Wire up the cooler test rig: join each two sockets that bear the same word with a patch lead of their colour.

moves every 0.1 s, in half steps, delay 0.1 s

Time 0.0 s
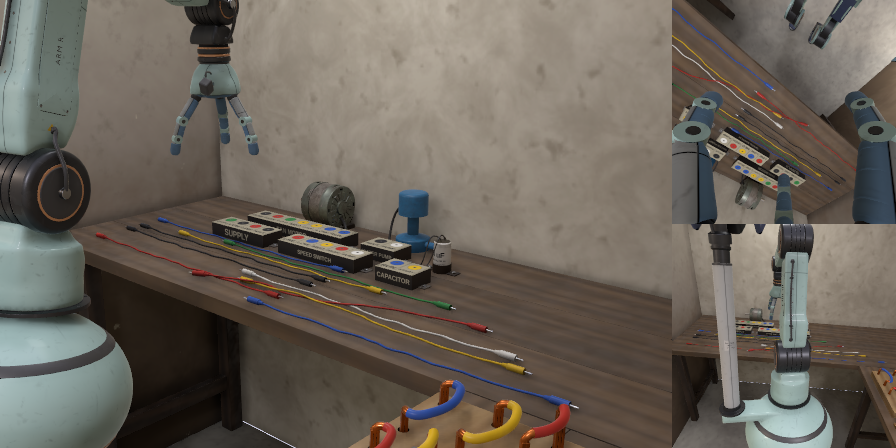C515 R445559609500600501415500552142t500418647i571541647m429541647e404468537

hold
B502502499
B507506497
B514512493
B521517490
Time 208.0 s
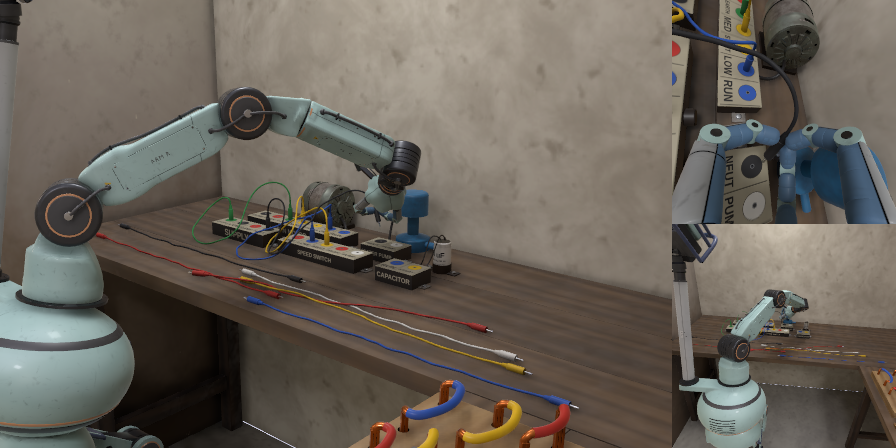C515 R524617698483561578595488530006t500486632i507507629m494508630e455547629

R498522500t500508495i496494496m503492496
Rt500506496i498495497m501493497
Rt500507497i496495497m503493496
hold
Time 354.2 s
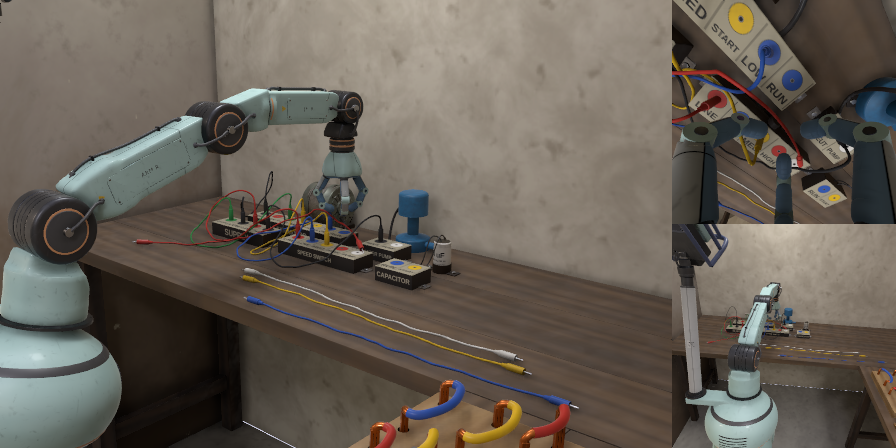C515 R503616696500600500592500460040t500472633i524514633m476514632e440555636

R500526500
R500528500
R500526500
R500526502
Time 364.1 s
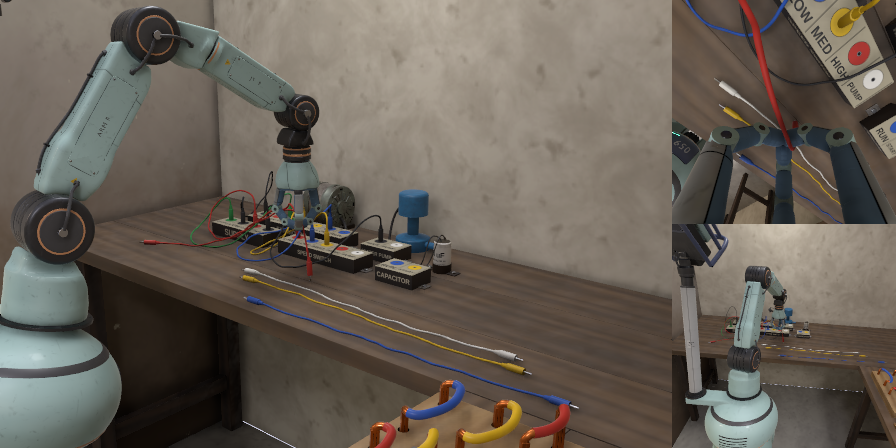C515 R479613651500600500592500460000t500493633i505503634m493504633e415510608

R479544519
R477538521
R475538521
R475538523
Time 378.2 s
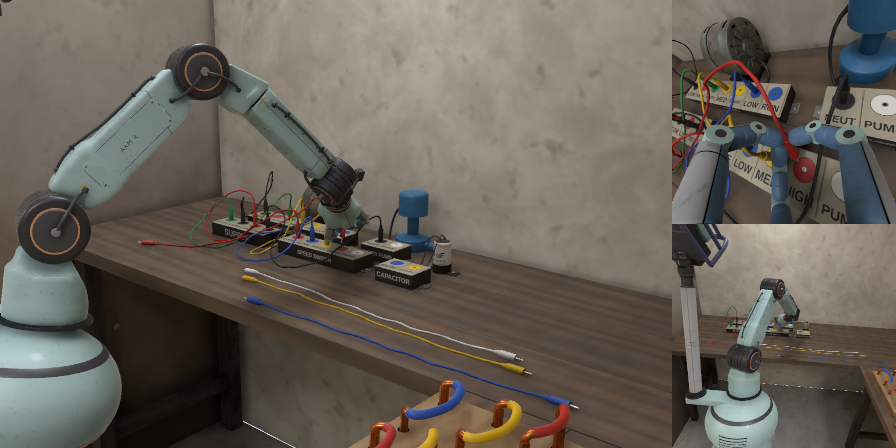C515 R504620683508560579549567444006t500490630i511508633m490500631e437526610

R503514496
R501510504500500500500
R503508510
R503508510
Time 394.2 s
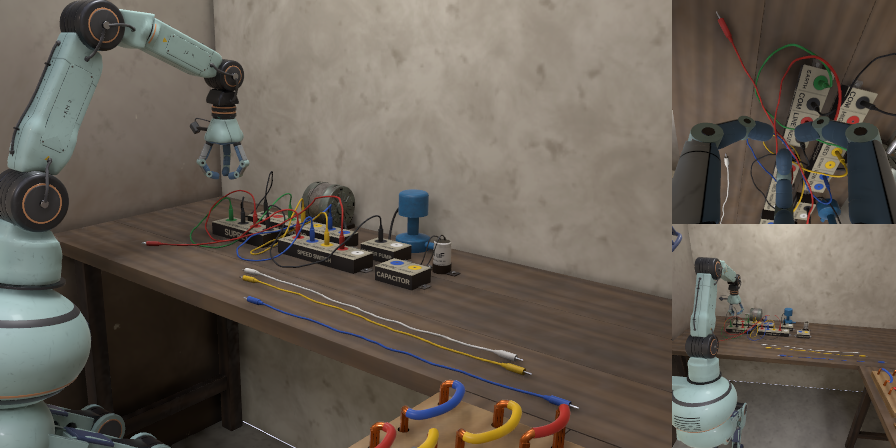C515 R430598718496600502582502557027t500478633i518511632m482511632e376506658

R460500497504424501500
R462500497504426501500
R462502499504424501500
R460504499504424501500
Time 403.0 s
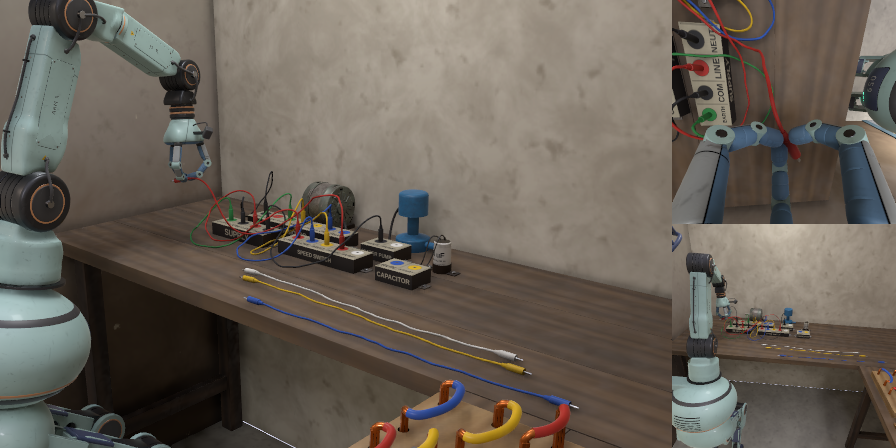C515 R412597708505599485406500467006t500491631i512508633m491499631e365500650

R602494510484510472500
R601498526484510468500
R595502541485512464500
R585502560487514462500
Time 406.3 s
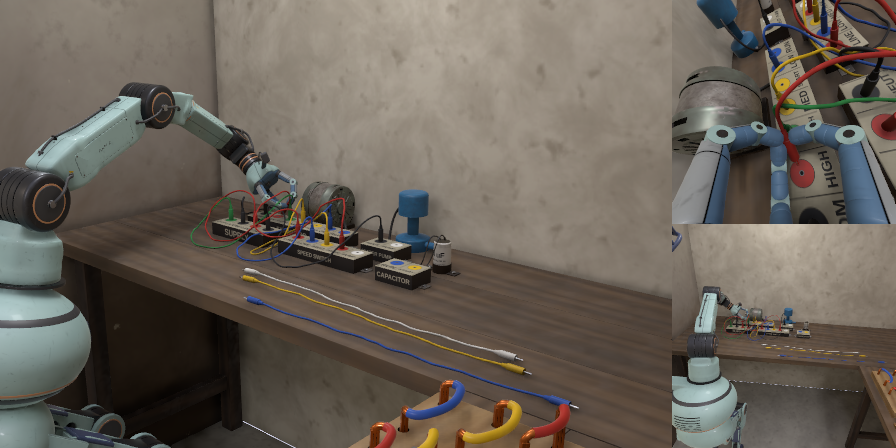C515 R468624743564560453427566484005t500491632i511508633m491498631e391551701

R494502501
R492504503
R491506505
R493506505
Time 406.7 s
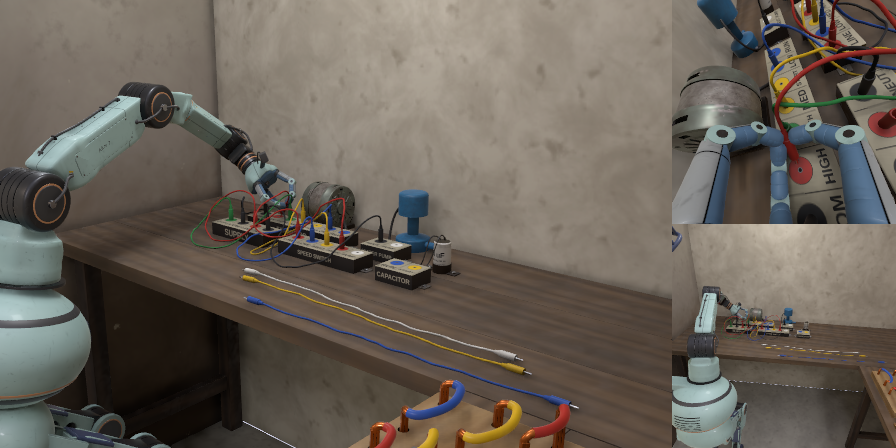C515 R467623743564560453427566484005t500491631i511508633m491498631e390551701

R495506503t500508495i485490489
R498508502
R498508502
R495504503498500500500
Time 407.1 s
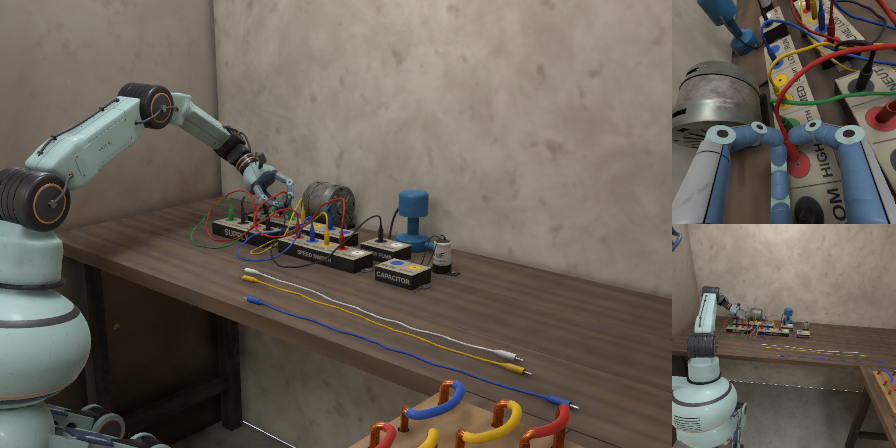C515 R466624744565560453427566484005t500491632i511508633m491498631e390552702

R493500505497500504500
R491500509497502504500
R486500512497502504500
R486500514497504506500
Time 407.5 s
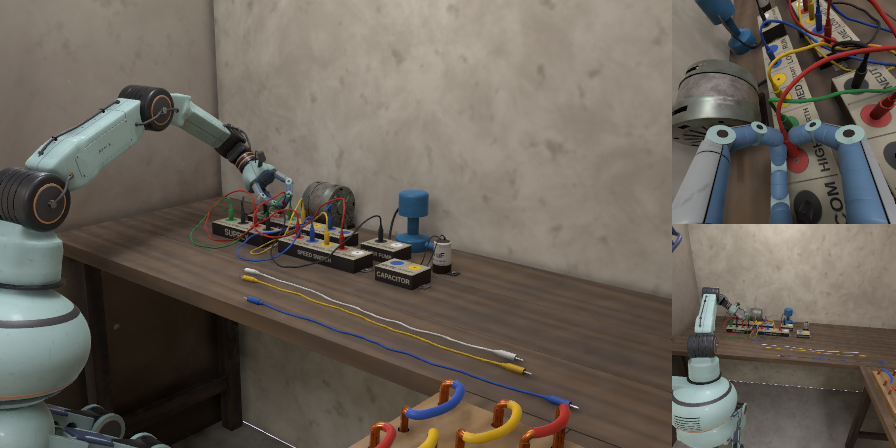C515 R465623745562561451425564484005t500491632i512507633m491498631e389553703

R484500514499504506500
R486502514501504504500
R488504513502504502500
R490504511
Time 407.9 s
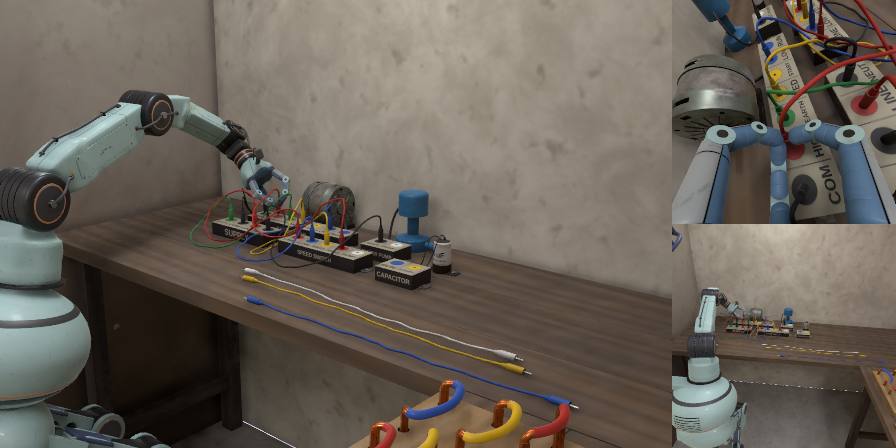C515 R462623747559563449422561486005t500491632i512507633m491498631e389556704

R493504509500502502500
hold
Ri484490488
R500502502
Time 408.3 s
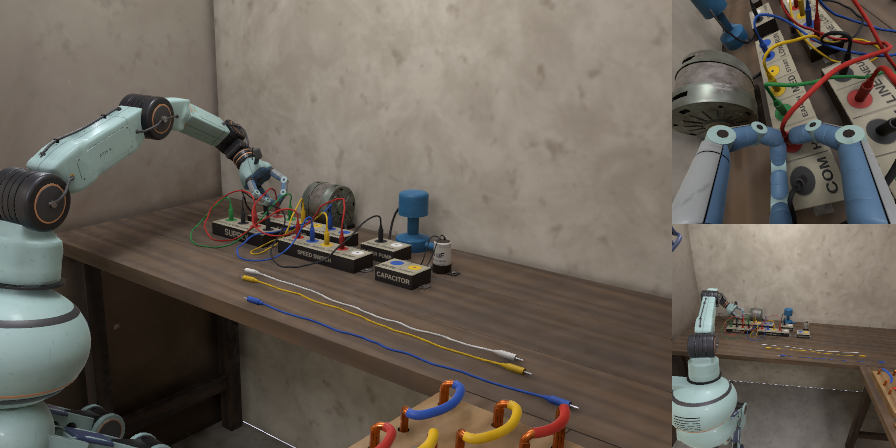C515 R461623748558564449422561487005t500491632i512508634m491498631e389558705

hold
Rm514499491
hold
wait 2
R502504500
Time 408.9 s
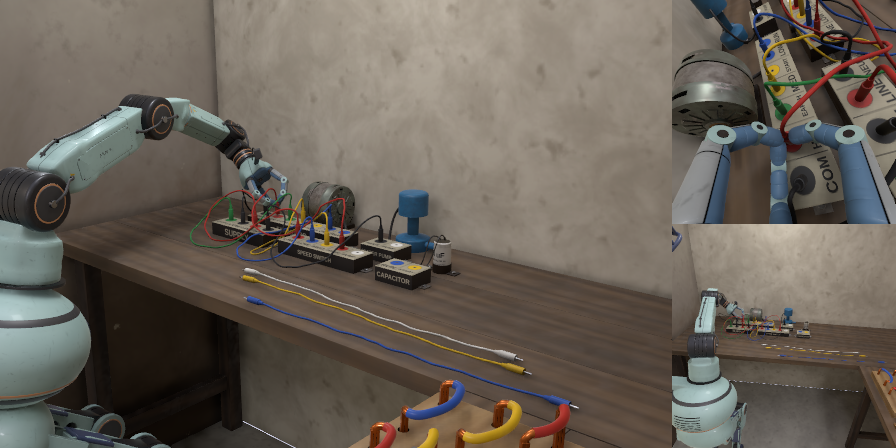C515 R461623748558564449422561487005t500491632i512508634m491498631e389559705

R504506501
R502508500
R502510500
R502512500t500508494
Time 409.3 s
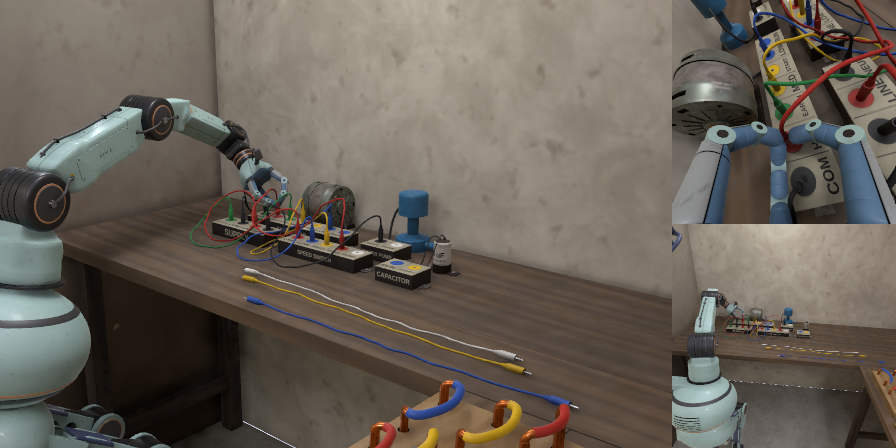C515 R461623748558564449422561487005t500491632i512507634m491498631e389559706

R502512500
hold
hold
R500508500m512497491
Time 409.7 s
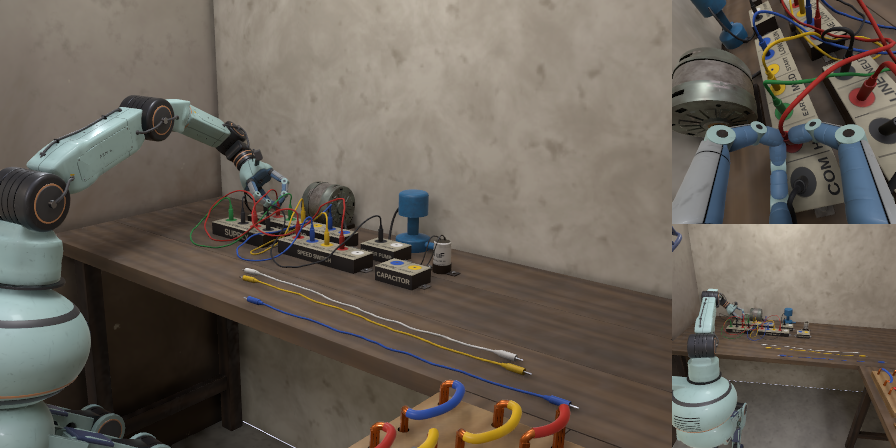C515 R461624748558564449422561487006t500490632i512507634m491497631e389559706

R500504500502502502500t500505496i487493491m508499494
R502500500513504510500t500499499i495497496m500503499
R502498498523504521500t500494501i501501499m494507501
R503496494530506528500t500494501i502502499m493507502
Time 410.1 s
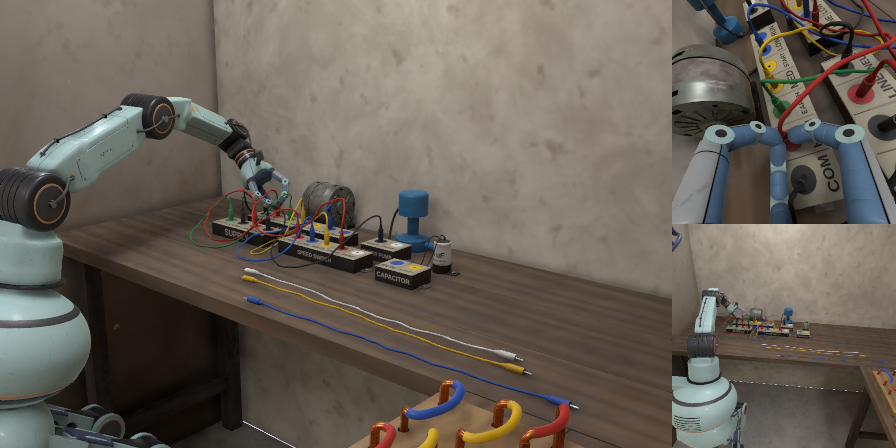C515 R461624749553570452418557492007t500489632i512506633m490499631e390558705

R503492494536508533500t500494501i503502500m496508502
R503490496539508538500t500497500i502501500
R501490496541508538500t500499500
R501492496539508538500t500501500
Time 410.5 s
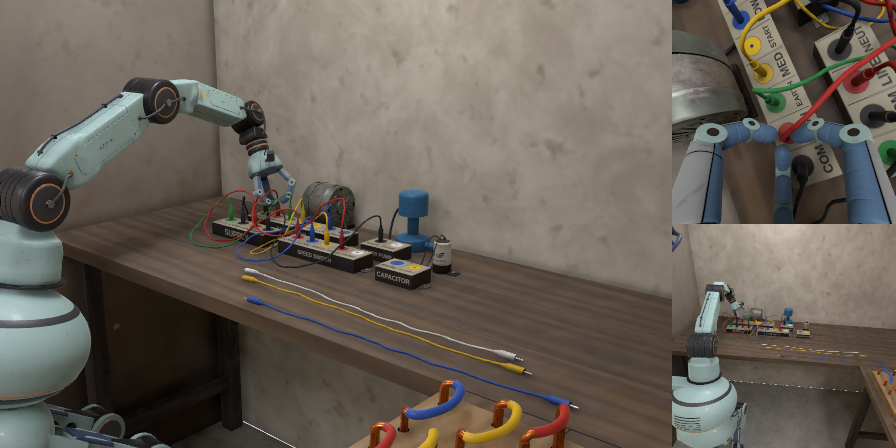C515 R461623748530591471406534509017t500483633i514508633m486507633e394548697

R501494496538506535500
R502498498534506533500
R502498498529506526500
R502500500518504517500
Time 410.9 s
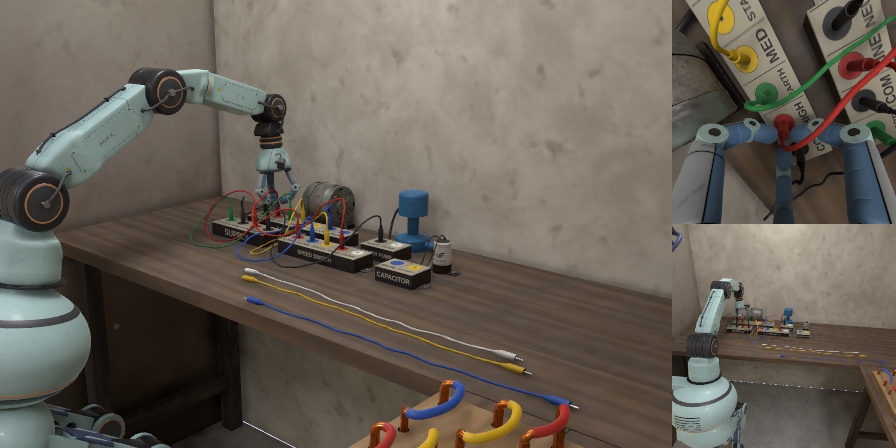C515 R460623748505600495402506520017t500484633i514508633m486508633e400542688

hold
hold
hold
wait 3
R498502498
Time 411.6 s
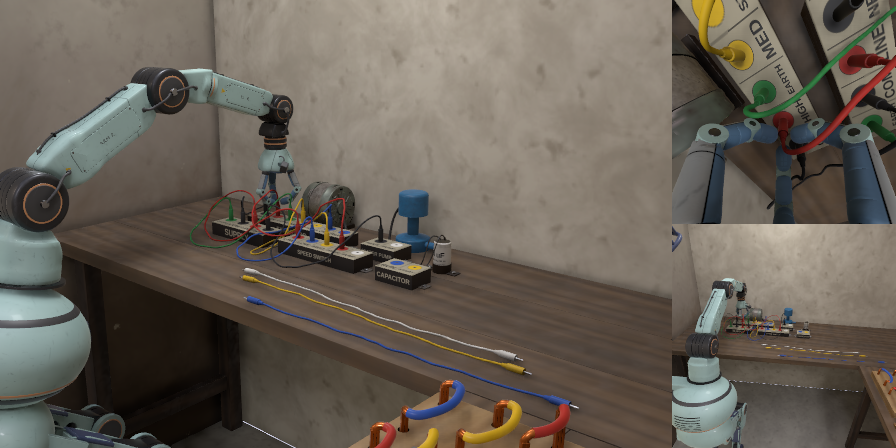C515 R460622748500600500402500521017t500484633i514508633m486508633e402541686

hold
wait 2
R502502498t500505500i496497500m505498500
R502504498
R502504498t500505500i496497500m505498500
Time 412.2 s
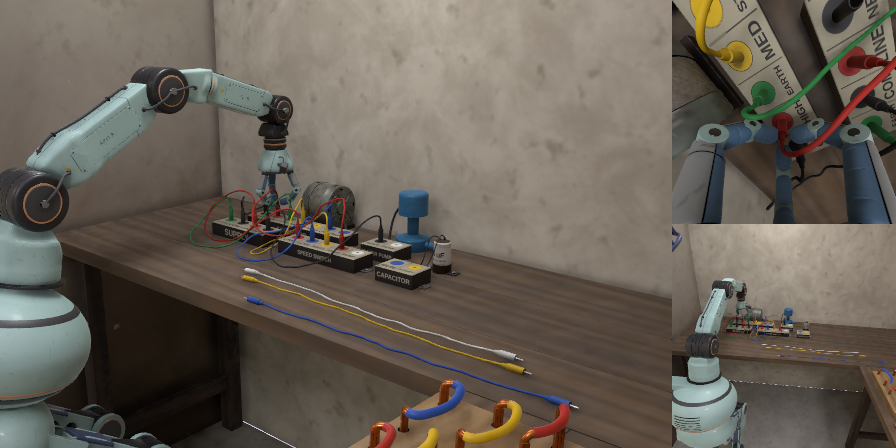C515 R460623748500600500402500521015t500485633i514508633m487508633e402541686

Rt500502498i496498497m504498497
Rt500506495i491495493m509494492
R500502500t500504497i494497496m507495495
R500506500t500506497i494497496m508495494
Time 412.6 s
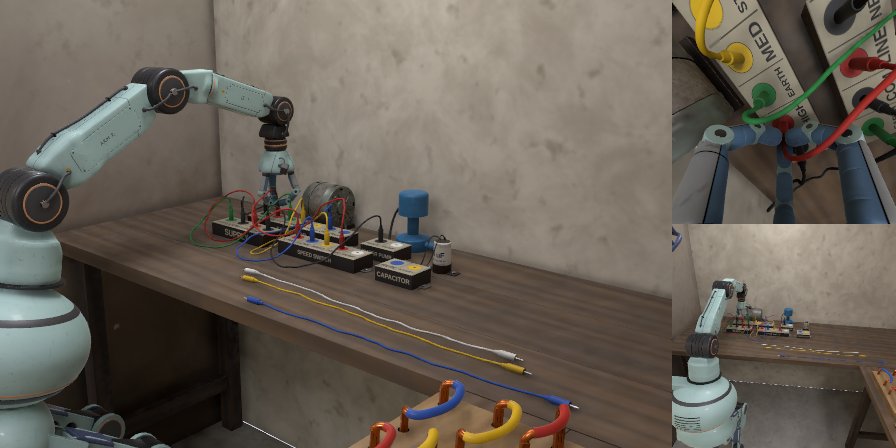C515 R461623748500600500402500521005t500489632i509505631m491506633e402541686

R500510500t500506496i493496495m509494493
R500516500t500507496
R500522500t500508495i492496494m510493492
R500522500i491495494m512493491
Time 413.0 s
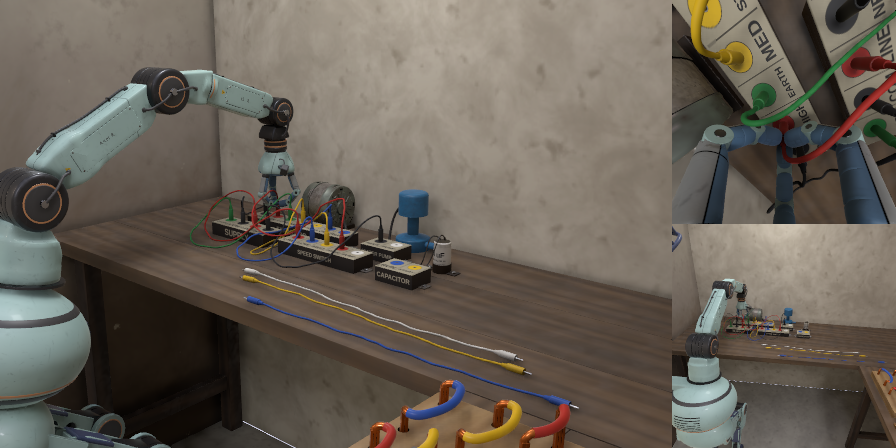C515 R461624748501600501402501521005t500489632i508504630m490506632e402541686

R498526498t500509494i490495493m512492490
R498530498t500510493i488494492m514491489
R498534498t500511493i487493492m515490488
Rt500514491i484491489m519488485
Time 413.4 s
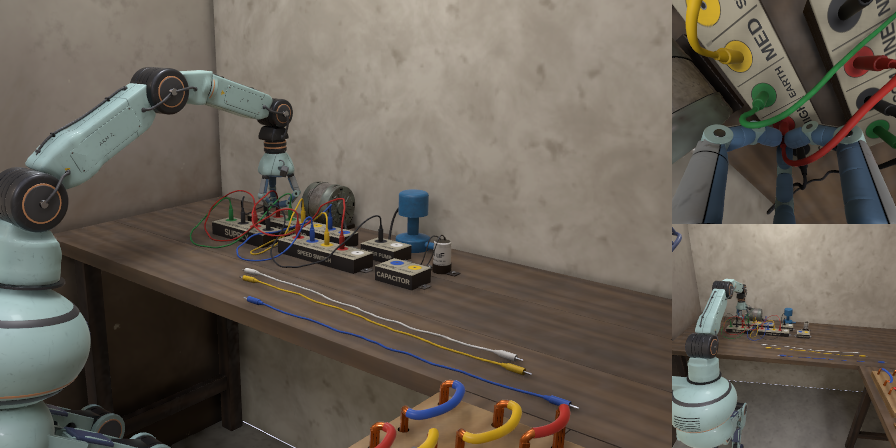C515 R461625748501600501402501521006t500489631i509505629m490506631e402541686

R500534498t500516489i482490486m521487482
Rt500517489i481489485m522487481
hold
R498532498
R498520498
R498508498
R498502498
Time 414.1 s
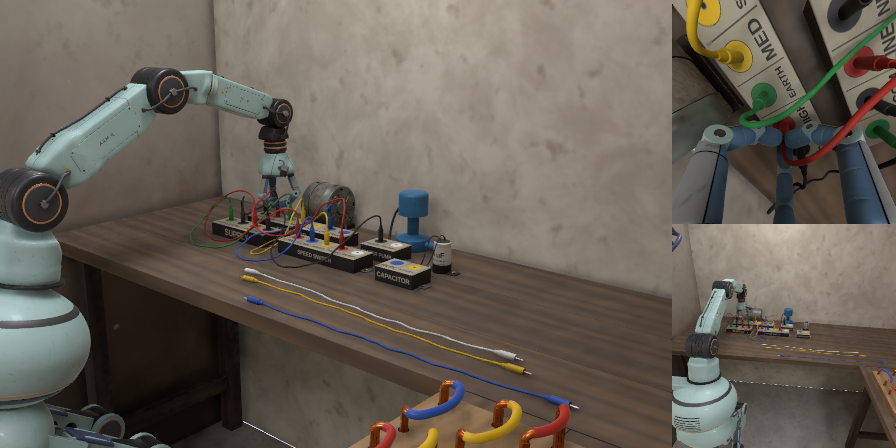C515 R461625748501600501402501521006t500489632i509505630m490507632e402541686

R498498498t500515489i483490486m520487482
Rt500513490i485491488m518489484
Rt500511492i488493491m514491488
Rt500508493i491495493m511493490
Rt500507495i493496495m509494492
Rt500505497i495498497m506496495
Rt500502499i498499499m502499498
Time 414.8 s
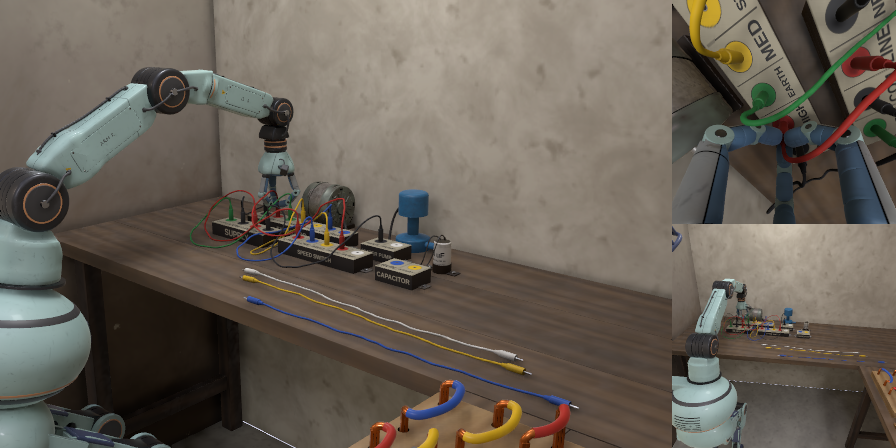C515 R461624748501600500402500521005t500489633i508504631m490506633e402541686

Rt500499500i501500500m499501500
Rt500497500i503502500m497502500
Rt500494500i505503500m496503500
Rt500485500i515509501m486508500
Rt500486501
Ri510506501
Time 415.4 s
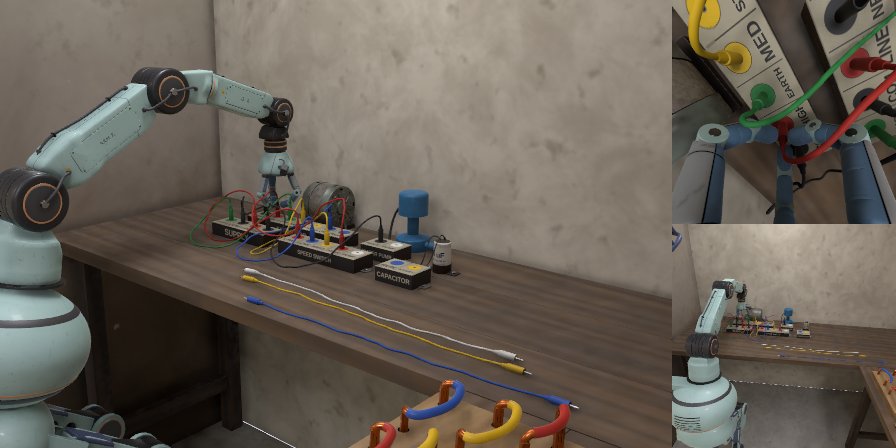C515 R461624748500600500402500521019t500481633i514508631m485510633e402541686

Rt500497500m496501500
Rt500499499
Rt500500499
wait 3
R500498500
R500492500
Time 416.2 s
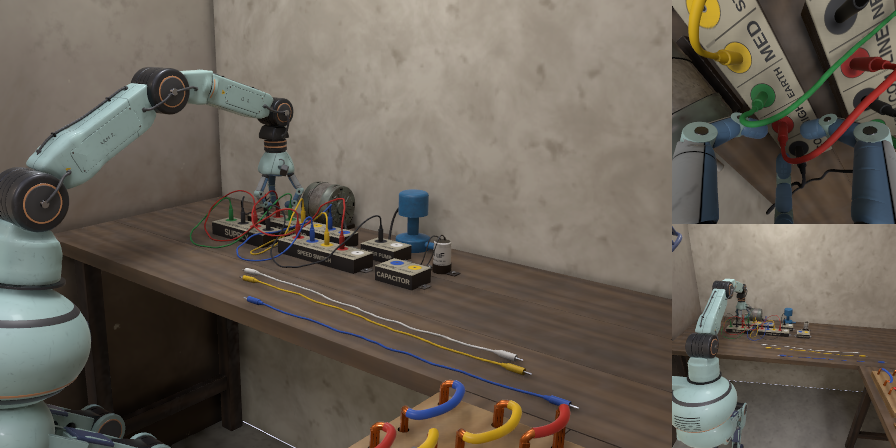C515 R461624748500600500402500521040t500472633i524514632m476514633e402541686

R500484500
R500470500
R500458500
R498446498
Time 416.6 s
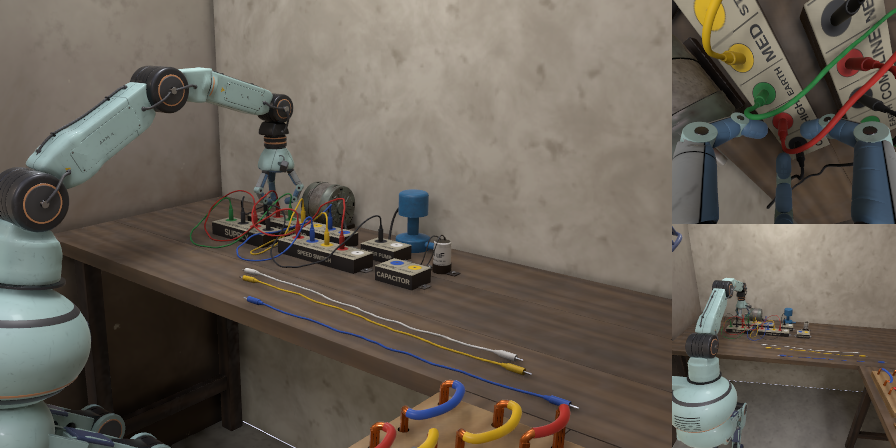C515 R461621748500600500402500521040t500472633i524514632m476514633e402540685

R495442493
R491438491
R488440486
R486450484
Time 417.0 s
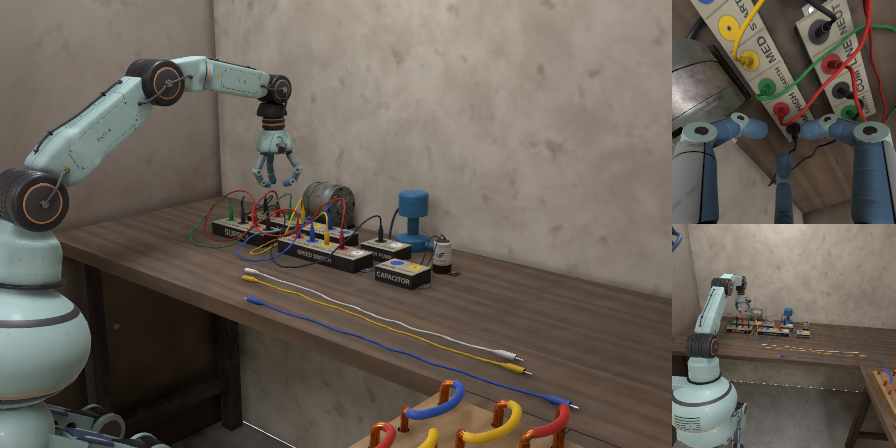C515 R460608747501600500402501521040t500472633i524514632m476514633e400536683

R486458484
R487472488
R491486493
R496496497
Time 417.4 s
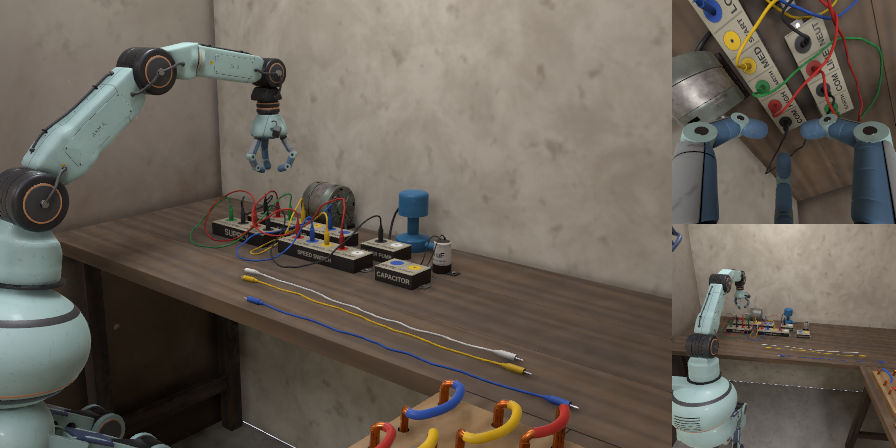C515 R457599743501600500402500521040t500472633i524514632m475514633e397530680

hold
hold
B500498500
B500494500
B500488500
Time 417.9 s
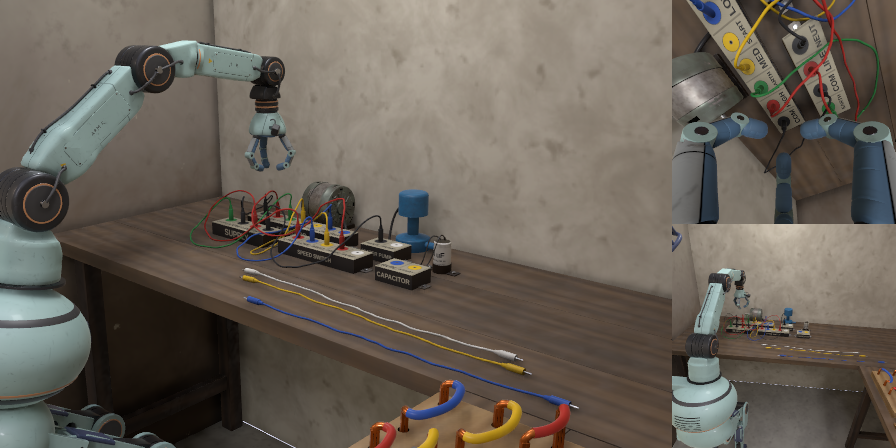C515 R456598743500600500402500521040t500472633i524514632m475514633e397529679

R502500498 B500481500
B499476500
B499472500
B500469500
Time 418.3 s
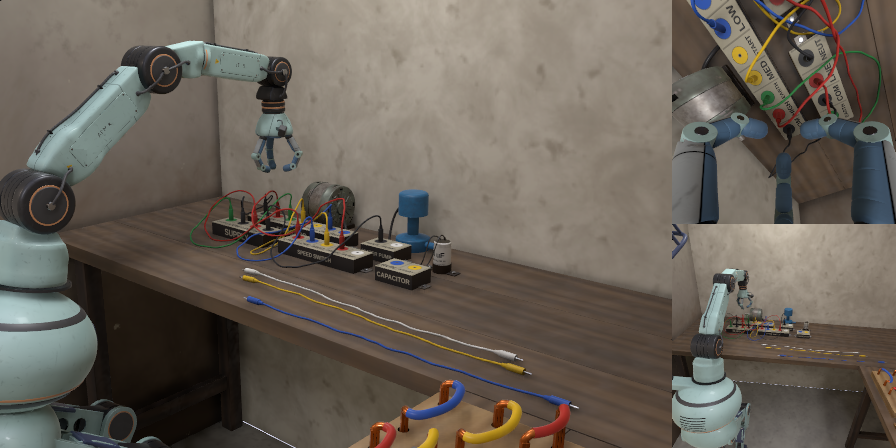C515 R462598738500600500402500521040t500472633i524514632m475514633e402529674

B500466500
B500465500
B499466500
B499468500
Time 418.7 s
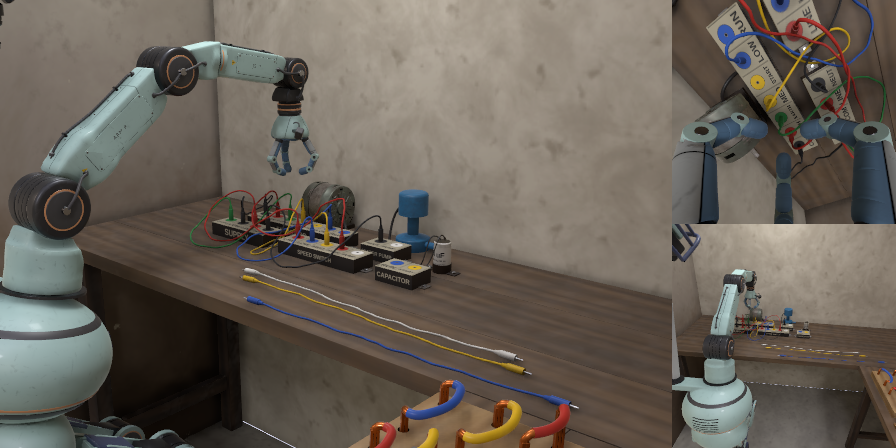C515 R473598728500600500402500521040t500472633i524514632m475514633e413529665

B500471500
B500475500
B500480500
B500485500
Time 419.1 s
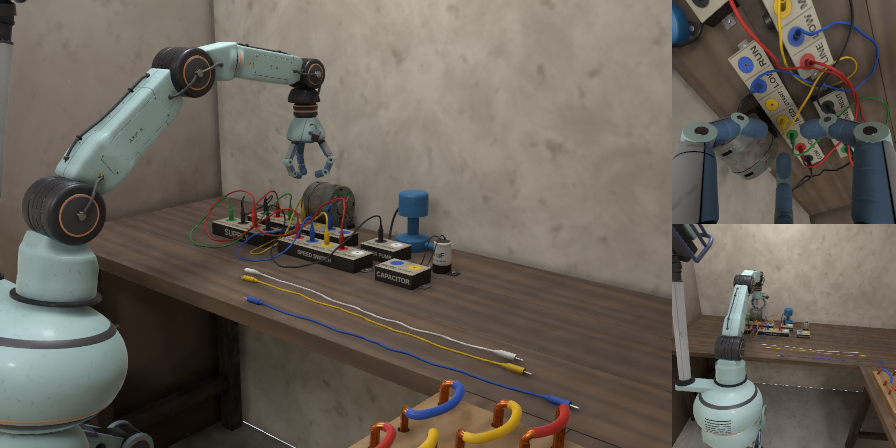C515 R482598719500600500402500521040t500472633i524514632m475514633e422529656

B500491500
hold
hold
hold
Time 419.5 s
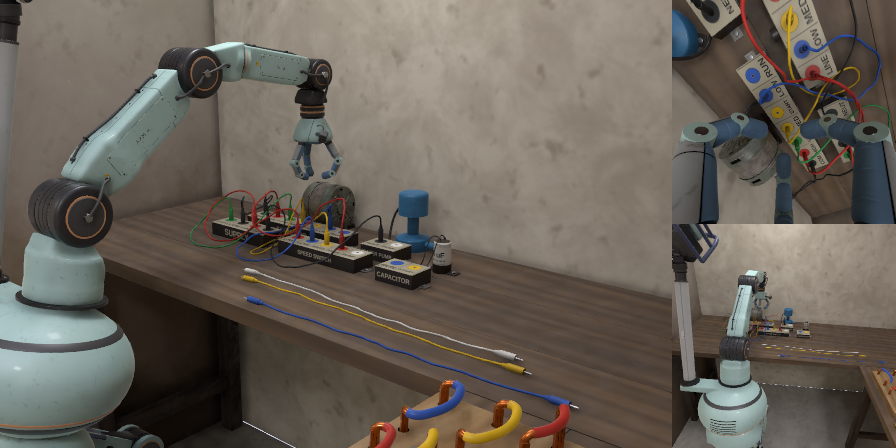C515 R486598716500600500402500521040t500472633i524514632m475514633e426529653

hold
hold
R485500476t500505500i496498501m505497500
R471500450502498502500
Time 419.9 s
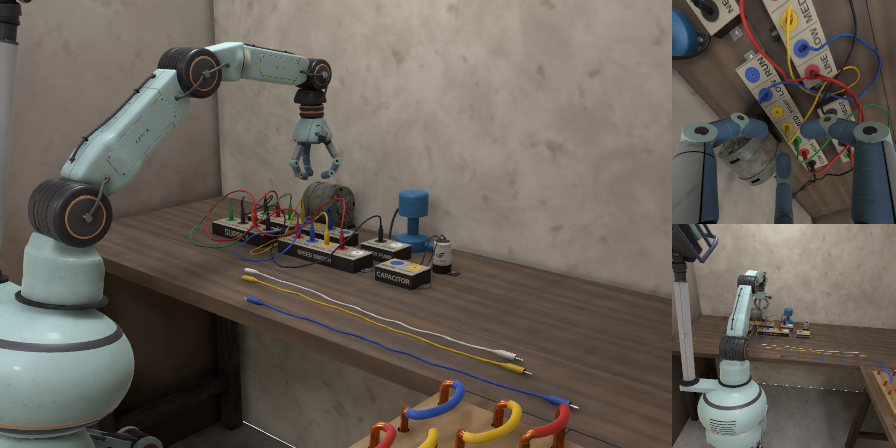C515 R485598716500600500402500521040t500472633i524514632m475514633e426529653

R459498430503494505500t500505500i496498500
R453500417503492506500t500501499i498499498m503499498
R448500412503492506500t500503498i494496496m507497496
R448500410503492506500t500499499i498499499m503499498
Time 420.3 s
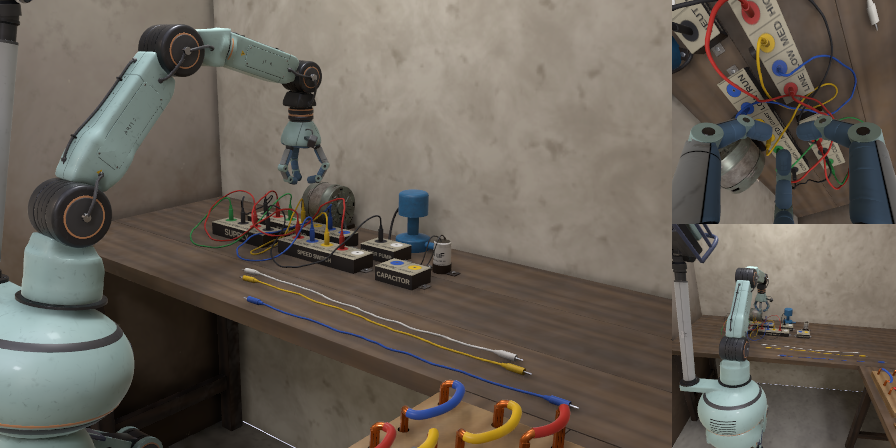C515 R477599702498600502402497517029t500477633i520512632m480511633e418516642

R448500410503492506500t500503498i494497497m506497497
R448502410503492506500t500500501i502501502m497501502
R446510410503494506500
R448522412501496504500
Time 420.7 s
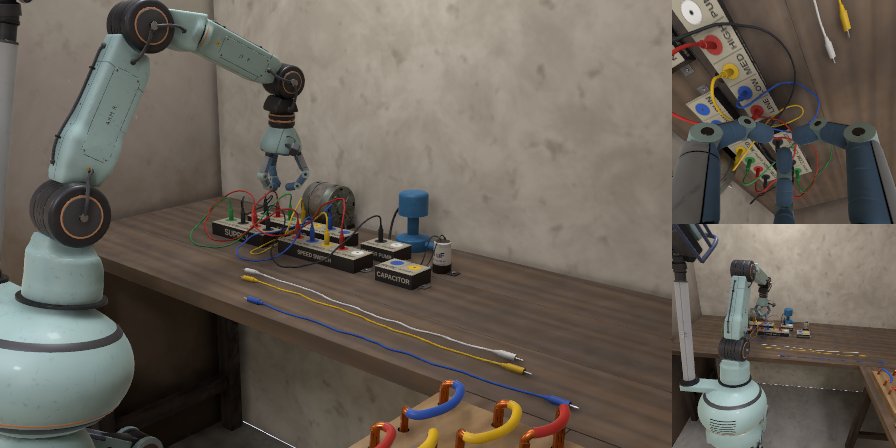C515 R466599682494600506401493511021t500479631i516509630m485509630e406505628

R456546425500498502500m498501501
R464568439
R475578458
R484576472
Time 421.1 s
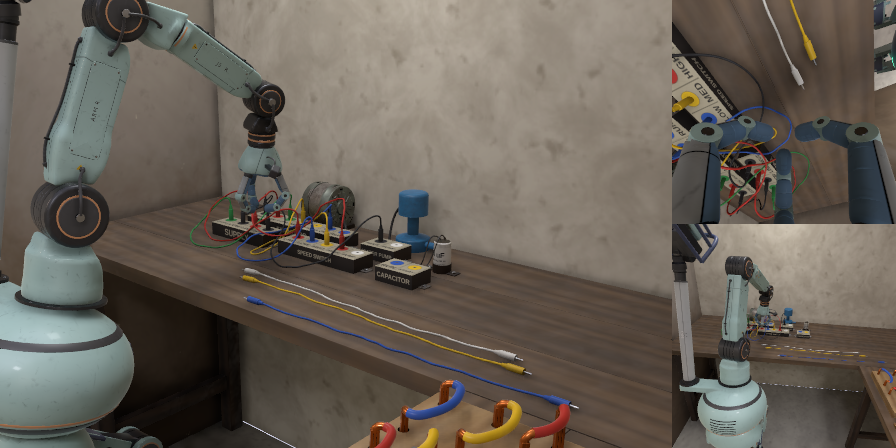C515 R456608665492599507401491509027t500478632i519511632m481511632e399500621

R490562483
R492546487
R495524493
R498508498
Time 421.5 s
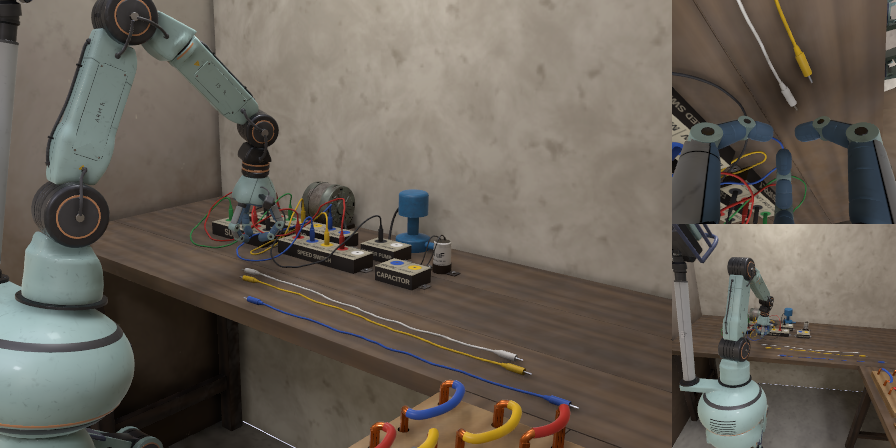C515 R453622661491599506401491509027t500478632i519511632m481511632e402502623

hold
hold
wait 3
R502498502
hold
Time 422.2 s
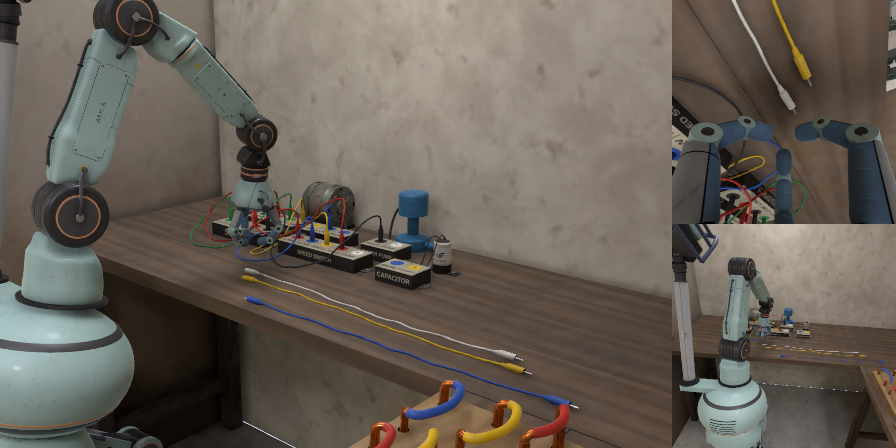C515 R453623660492599506401491509027t500478632i519511632m481511632e403502624

hold
hold
R506526489500510500500
R511552477500520500500
R513564476500524500500
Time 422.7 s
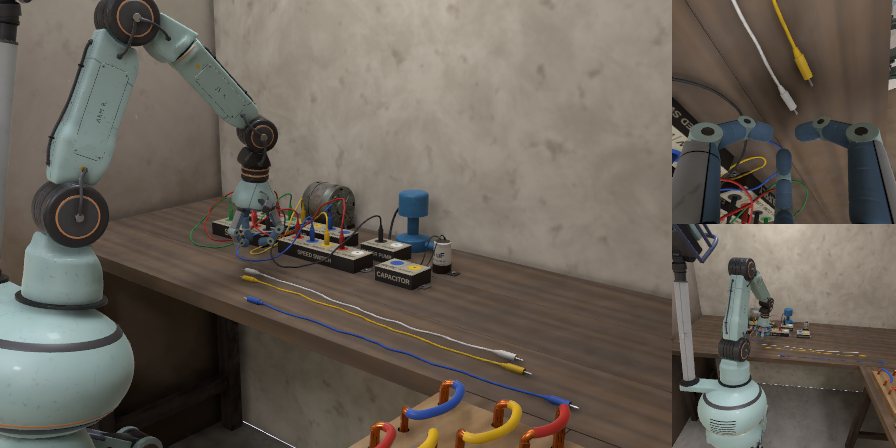C515 R453625660492599506401491512027t500478632i519511632m481511632e404503624

R511564479500522500500
R506550489500512500500
R503532496
R500516498
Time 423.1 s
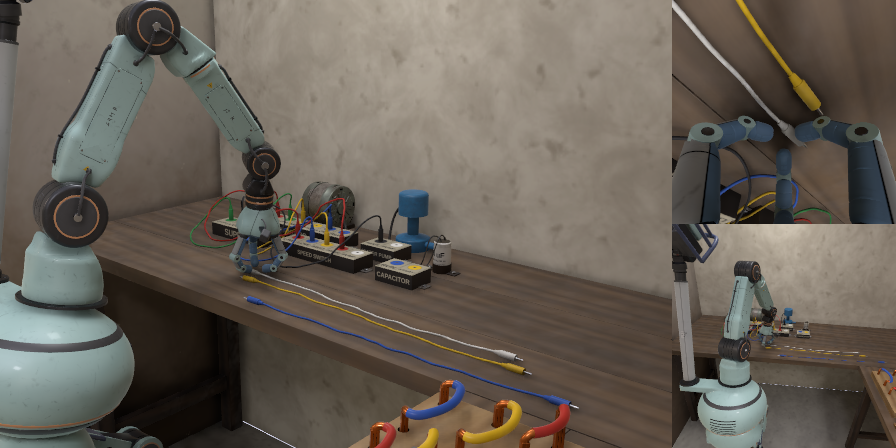C515 R456638656492599508404490526027t500478632i519511632m481511632e412507628

R498506500
Rt500498502
Rt500498503
hold
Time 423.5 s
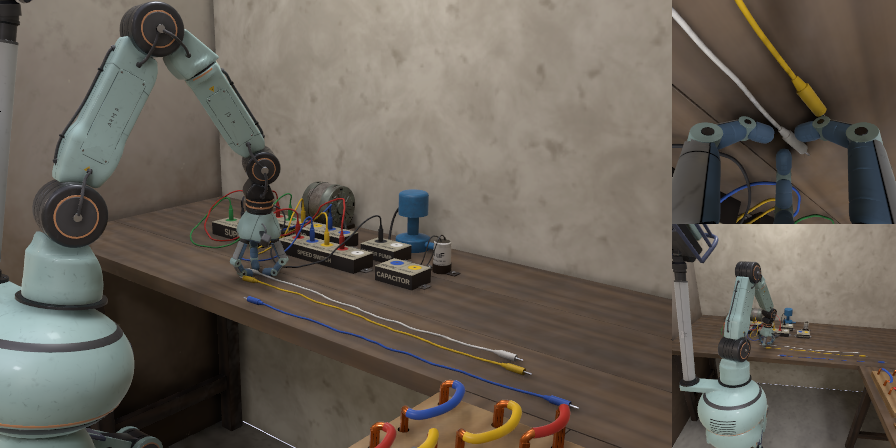C515 R456640655493599508404491526026t500479631i519511632m481511632e413507628

Rt500497503i501501501
Rt500497504i500500501
hold
Rt500502503i496498500m504498500
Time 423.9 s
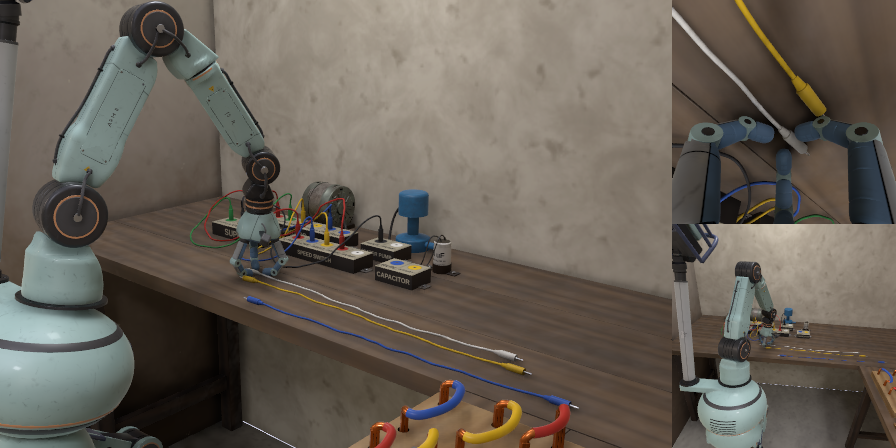C515 R456639655493599507404491527026t500479631i519511632m481511632e413507628

Rt500503501
Rt500503501i496498500m504498500
Rt500503501i496498500m504498500
Ri496498500m504498500
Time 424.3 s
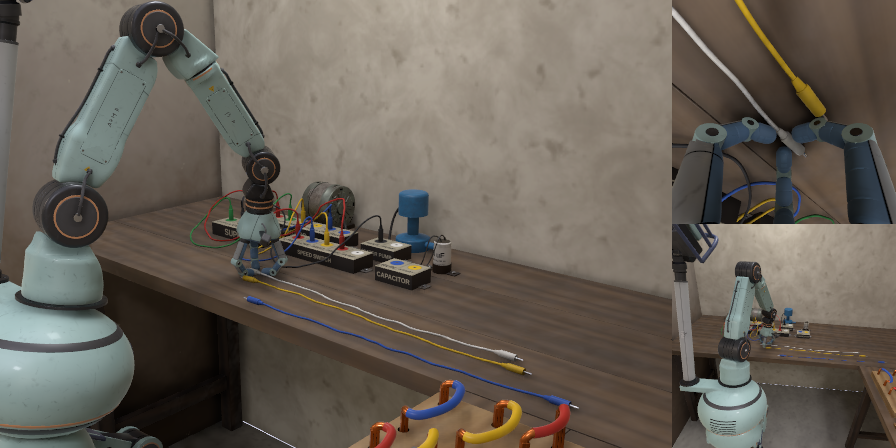C515 R456639655493599507404491527019t500482631i515509632m485509632e413507628

Rt500502501i500500501m504498500
Rt500499500i498499498m502499498
Rt500502498i493496495m507496494
Rt500506496i489493492m511494491
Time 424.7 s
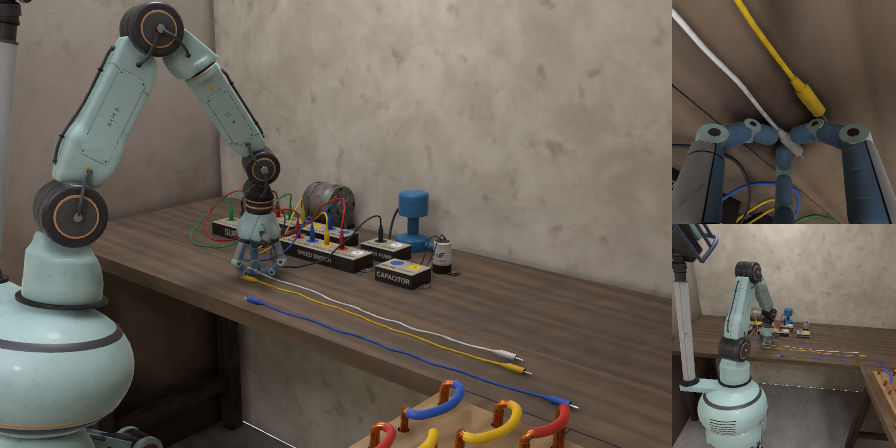C515 R456640655493599507404491527015t500484631i514508632m487507632e413507628

Ri488493492
R500502500500502500500t500506498m511496494
Ri488494493m510497494
R500502500500500500500
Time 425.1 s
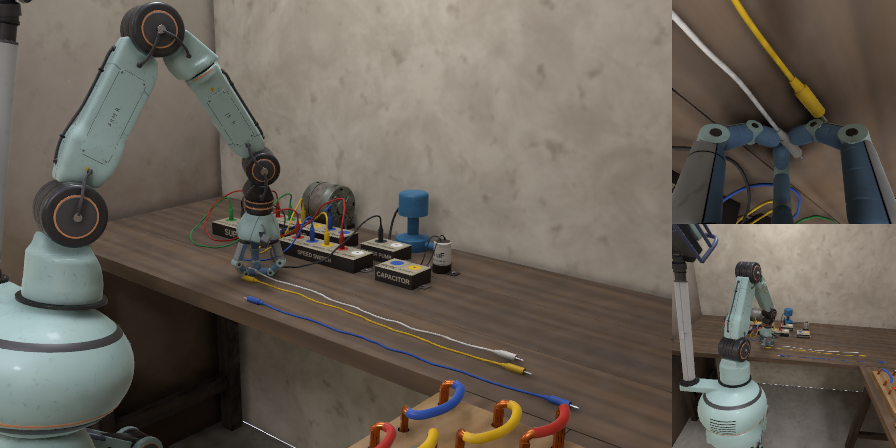C515 R456640655493599507404491527009t500487629i512507631m490503630e413508628

hold
hold
hold
R500500502
R500496502
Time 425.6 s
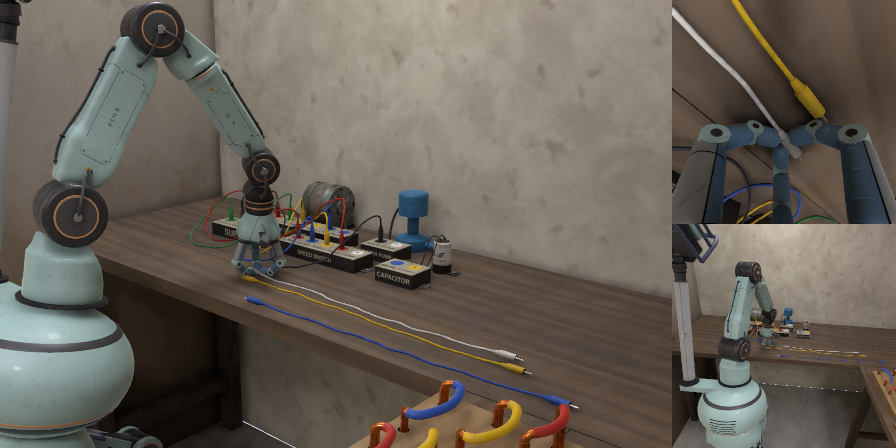C515 R456640655493599507404491527009t500487629i512507631m490502630e413508628

R500492500
R500484500i489493493
R500480500m510500494
R500478500
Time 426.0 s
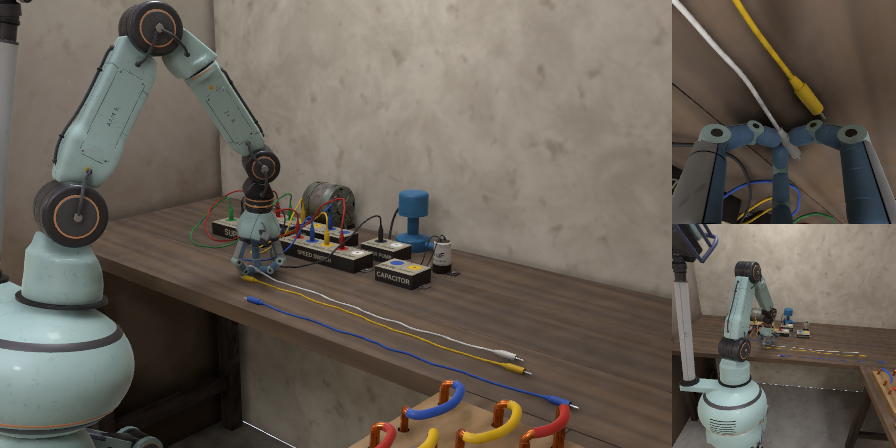C515 R456638655493599507404491527008t500488630i512508631m490501630e412507628

R500478500i489492492
R500480500
R500486500
R500492500
